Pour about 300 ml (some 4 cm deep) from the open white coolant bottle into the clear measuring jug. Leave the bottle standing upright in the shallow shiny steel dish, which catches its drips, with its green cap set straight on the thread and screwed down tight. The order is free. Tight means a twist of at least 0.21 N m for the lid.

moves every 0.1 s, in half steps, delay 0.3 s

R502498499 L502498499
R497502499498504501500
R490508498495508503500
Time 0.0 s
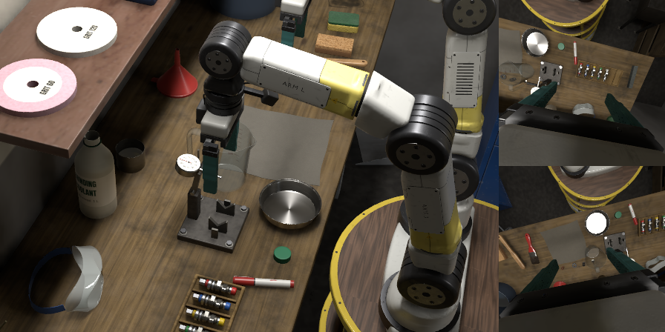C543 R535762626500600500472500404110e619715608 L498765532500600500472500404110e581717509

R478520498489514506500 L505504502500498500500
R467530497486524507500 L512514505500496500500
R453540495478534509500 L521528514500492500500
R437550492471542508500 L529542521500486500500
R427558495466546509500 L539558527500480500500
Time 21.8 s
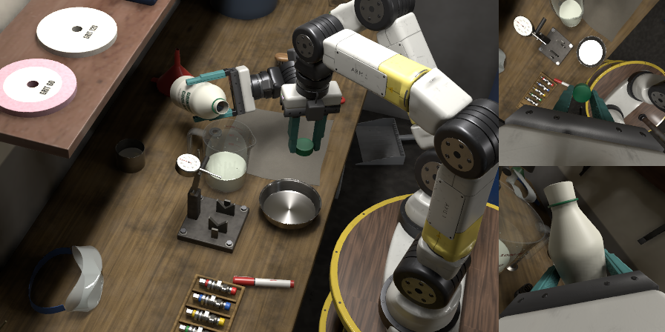C543 R478822652404512474478411539084e585741645 L541781568500600500598500519039e602714504

hold
R503494496497500499500
R503490496495500498500
R504484495488500495500
R503478494484498490500
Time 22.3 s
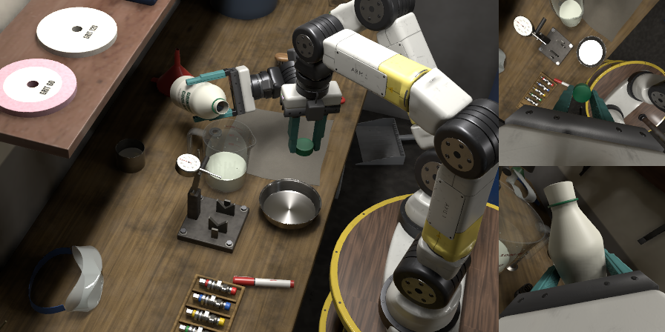C543 R478822652404512474478411539084e585741645 L541781568500600500598500519039e602714504

R505470493478498489500
R506464490473500487500
R506464490471500483500
R506462490471500483500
R510462488472500485500
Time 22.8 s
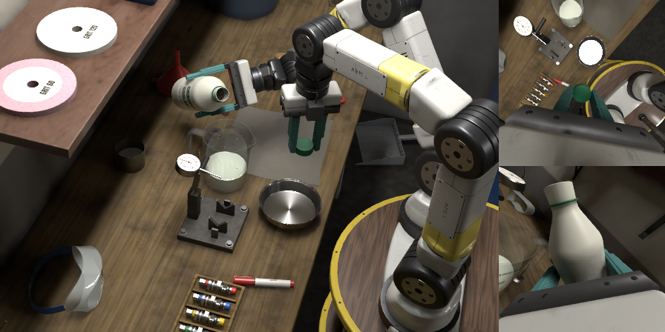C543 R479816650406516470470423556084e590736642 L541781568500600500598500519039e602714504

R514460484475500486500
R523454475479498486500
R533446463483494489500
R545440452487492493500
R554438443492490493500
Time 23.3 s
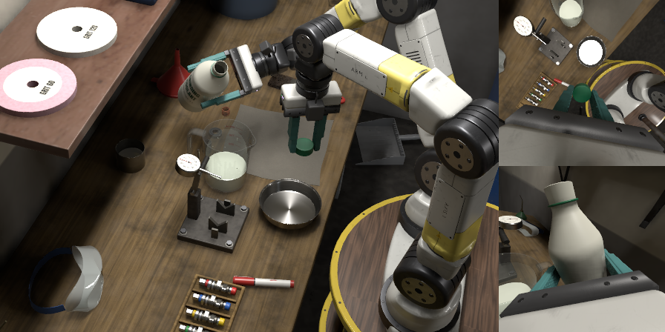C543 R481808647409521466460443572084e595731637 L541781568500600500598500519039e602714504

R562442437495486494500
R566454432495482494500
R566470432492476493500
R568482431491472491500
R569492433492470488500
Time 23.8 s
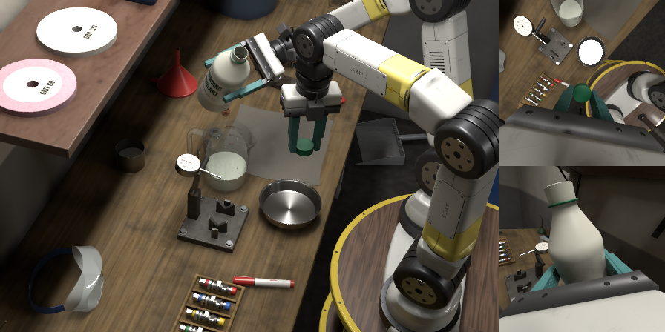C543 R497792631415525453447456572084e612720624 L541781568500600500598500519039e602714504

R571498432491468487500
R569504433489468488500
R566508436489468488500
R562514441491466487500
R557524446493466486500
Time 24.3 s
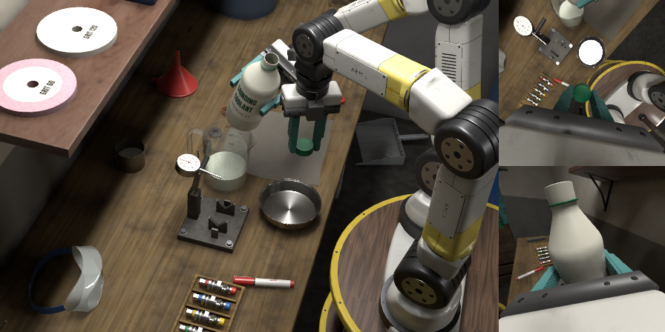C543 R513790614432528432427469560084e617718620 L541781568500600500598500519039e602714504

R553532450493468486500
R549536455491468487500
R548540457491468487500 L504502503
R545544461493470486500 L503506510
R541550465495472487500 L504510521
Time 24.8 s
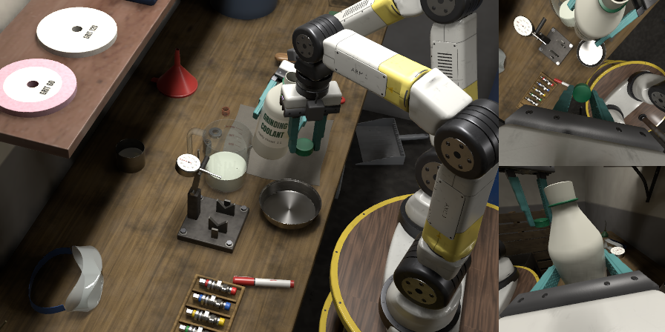C543 R528796600459529413409484538084e614719622 L541781568500600500598500519039e602714504

R534556471496476488500 L507514530
R527566477497484490500 L508520541
R518574486499490494500 L509522547
R510574493499494498500 L507520544
R505566497 L505516536
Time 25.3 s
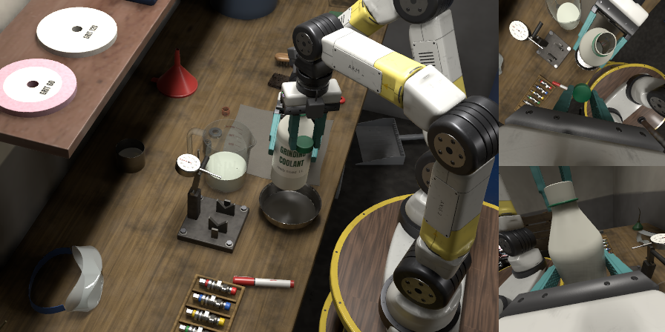C543 R539810591486526405401498514084e601725630 L541784574500600500598500519039e599714506

R502554499502500499500 L506512524
R502540499 L505506513
R502524499 L503502505
R502514499
R501508497
